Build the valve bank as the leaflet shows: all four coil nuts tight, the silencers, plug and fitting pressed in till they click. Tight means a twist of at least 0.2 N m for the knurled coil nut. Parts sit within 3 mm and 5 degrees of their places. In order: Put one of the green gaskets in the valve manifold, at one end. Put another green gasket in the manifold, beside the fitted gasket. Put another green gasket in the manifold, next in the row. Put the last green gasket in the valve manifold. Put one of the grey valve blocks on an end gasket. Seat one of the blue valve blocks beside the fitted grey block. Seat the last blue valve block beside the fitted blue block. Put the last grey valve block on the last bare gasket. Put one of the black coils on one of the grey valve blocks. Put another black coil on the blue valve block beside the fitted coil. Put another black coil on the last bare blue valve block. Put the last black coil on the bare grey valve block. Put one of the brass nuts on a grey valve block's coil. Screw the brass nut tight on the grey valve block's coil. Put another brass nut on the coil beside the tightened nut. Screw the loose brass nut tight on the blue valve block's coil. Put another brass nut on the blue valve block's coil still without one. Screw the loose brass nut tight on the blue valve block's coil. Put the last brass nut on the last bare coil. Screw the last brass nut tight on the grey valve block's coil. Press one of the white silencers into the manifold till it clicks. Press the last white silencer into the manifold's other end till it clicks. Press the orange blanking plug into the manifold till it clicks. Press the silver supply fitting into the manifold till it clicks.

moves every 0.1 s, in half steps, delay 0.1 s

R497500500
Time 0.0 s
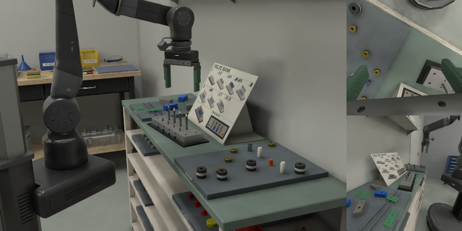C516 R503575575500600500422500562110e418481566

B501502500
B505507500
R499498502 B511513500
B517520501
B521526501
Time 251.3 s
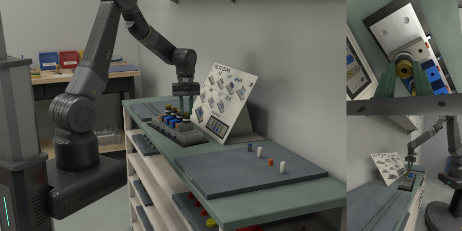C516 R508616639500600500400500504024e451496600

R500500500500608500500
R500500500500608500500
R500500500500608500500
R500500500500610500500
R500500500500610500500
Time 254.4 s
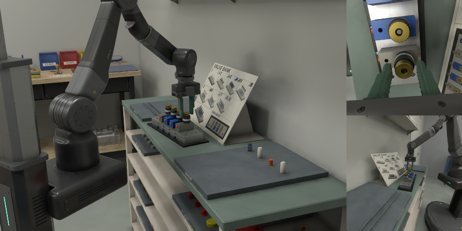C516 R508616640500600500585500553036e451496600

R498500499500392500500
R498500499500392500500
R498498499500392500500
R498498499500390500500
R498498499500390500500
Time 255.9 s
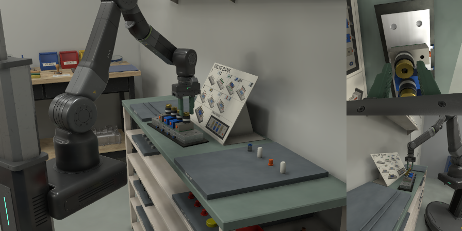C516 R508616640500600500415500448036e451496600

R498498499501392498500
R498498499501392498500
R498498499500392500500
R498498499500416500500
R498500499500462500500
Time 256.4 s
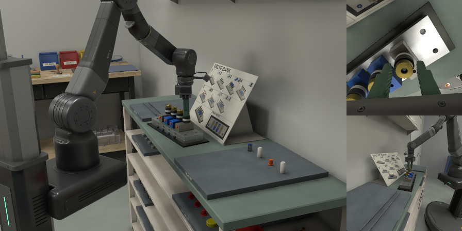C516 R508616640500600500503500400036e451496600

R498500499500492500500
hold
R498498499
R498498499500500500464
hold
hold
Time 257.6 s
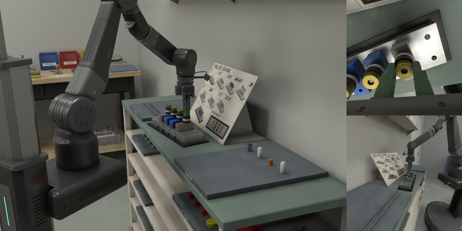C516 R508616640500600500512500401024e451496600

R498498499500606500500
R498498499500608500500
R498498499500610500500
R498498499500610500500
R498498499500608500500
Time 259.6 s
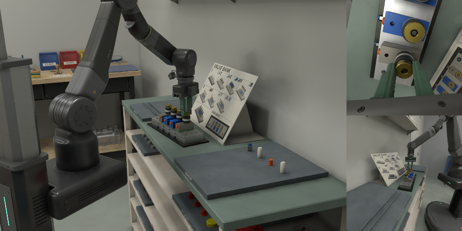C516 R508616640500600500577500563024e451496600

R498498499500608500500
R498498499500608500500
R498498499500610500500
R498498499500584500500
R498498499500538500500
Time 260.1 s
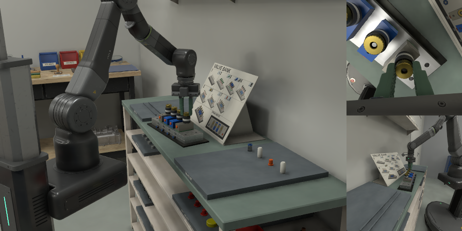C516 R508616640500600500594500465024e451496600

R498498499500510500500
hold
hold
R498498499500500500512
hold
hold
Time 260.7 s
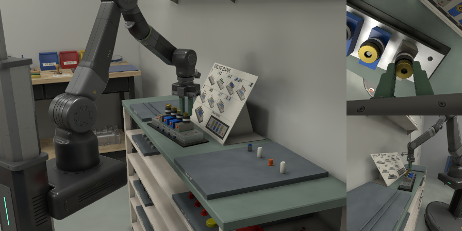C516 R508616640500600500586500449024e451496600

hold
hold
hold
R498500499500474500500
R498500499500430500500
R498498499500402500500
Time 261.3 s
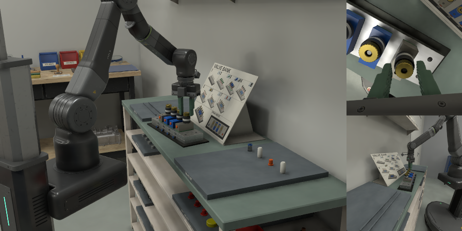C516 R508616640500600500590500456036e451496600

R498498499500392500500
R498498499500390500500
R498500499500392500500
R498500499500392500500
R498498499500392500500
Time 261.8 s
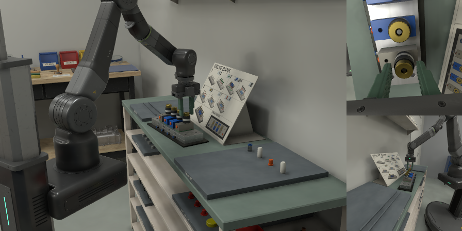C516 R508616640500600500585500553036e451496600

R498498499500392500500
R498498499500392500500
R498498499500392500500
R498498499500392500500
R498500499500392500500
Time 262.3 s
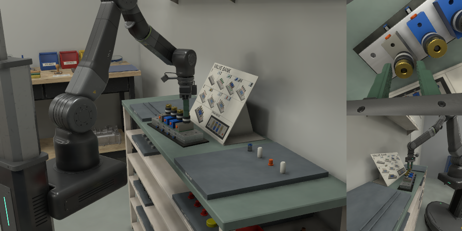C516 R508616640500600500497500600036e451496600

R498500499500390500500
R498498499500390500500
R498498499500392500500
R498498499500392500500
R498498499500392500500
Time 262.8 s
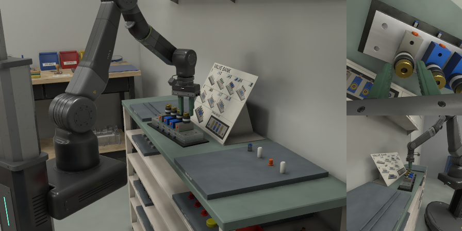C516 R508616640500600500412500547036e451496600

R498498499500392500500
R498498499500392500500
R498500499500392500500
R498500499501392498500
R498498499501392498500
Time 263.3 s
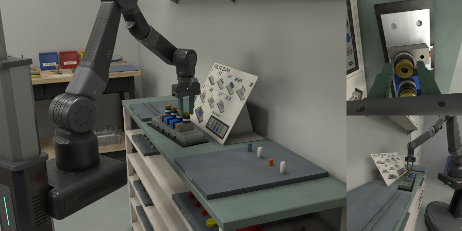C516 R508616640499600500415500448036e451496600

R498498499500390500500
R498498499500390500500
R498498499500392500500
R498498499501418498500
R498500499501462498500
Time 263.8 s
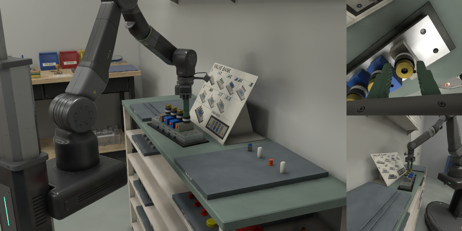C516 R508616640500600500503500400036e451496600

R498500499500490500500
hold
R498498499
R498498499500502500464
hold
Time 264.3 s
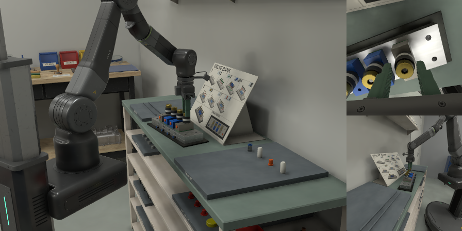C516 R508616640500600500520500402036e451496600

hold
hold
hold
hold
R498498499501524498500
R498498499501566498500
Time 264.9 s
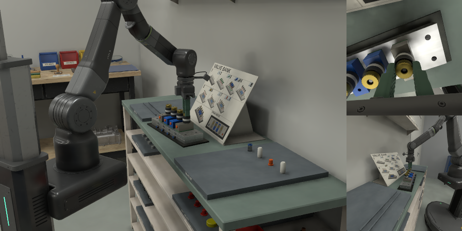C516 R508616640500600500520500402024e451496600

R498498499500594500500
R498498499500602500500
R498498499500604500500
R498498499500604500500
R498498499500604500500
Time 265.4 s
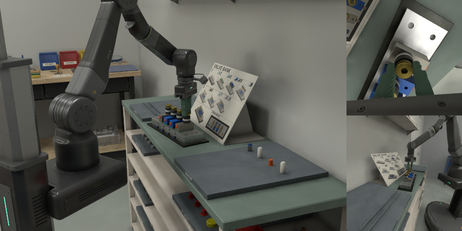C516 R508616640500600500441500419024e451496600

R498498499500604500500
R498498499500604500500
R498498499500604500500
R498498499500604500500
R498498499500604500500
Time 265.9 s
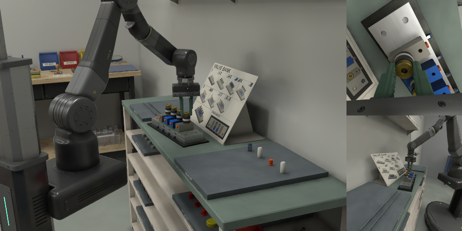C516 R508616640500600500400500507024e451496600

R498498499500604500500
R498498499500604500500
R498498499500604500500
R498498499500604500500
R498498499500604500500
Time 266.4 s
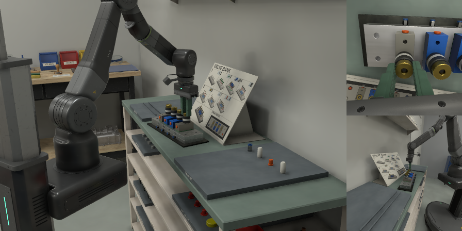C516 R508616640500600500452500588024e451496600

R498498499500604500500
R498498499500596500500
R498498499500582500500
R498498499500572500500
R498498499500568500500
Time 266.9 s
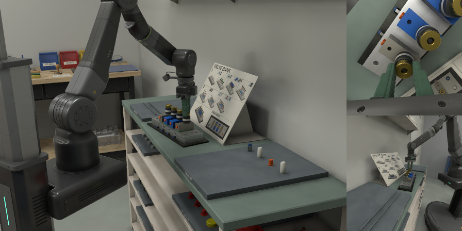C516 R508616640500600500541500591024e451496600

R498498499500500500500
hold
hold
hold
hold
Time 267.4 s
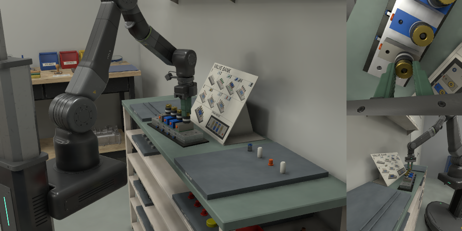C516 R508616640500600500553500585024e451496600

R498498499500502500500
R498498499500526500500
R498498499500554500500
R498498499500566500500
R498498499500568500500
R498498499500568500500
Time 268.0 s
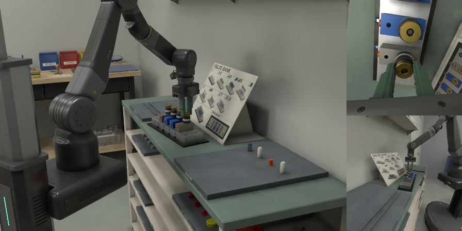C516 R508616640500600500581500559026e451496600

R498498499501564498500
R498500499501540498500
R498500499500514500500
hold
hold
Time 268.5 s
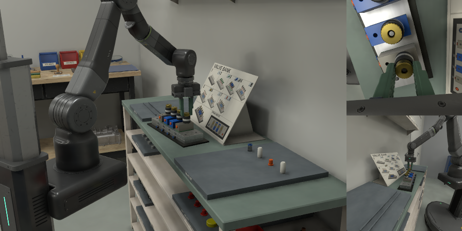C516 R508616640500600500597500526025e451496600

R498498499500500500511
hold
hold
hold
R501484496500498500500
R506458489500494500500
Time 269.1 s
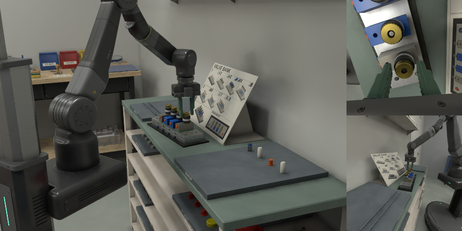C516 R508616640500600500596500526036e451496600

R521450471500480500500
R542464449500464500500
R557486433500452500500
R563504425500448500500
R565512424500446500500
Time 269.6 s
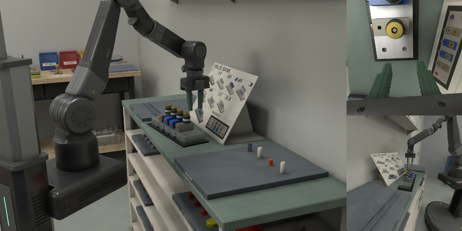C516 R519608627500600500584500554036e452493593

R563514425498446499500
R563516425498446499500
R563516425500446500500
R562516424500446500500
R562514424498446499500
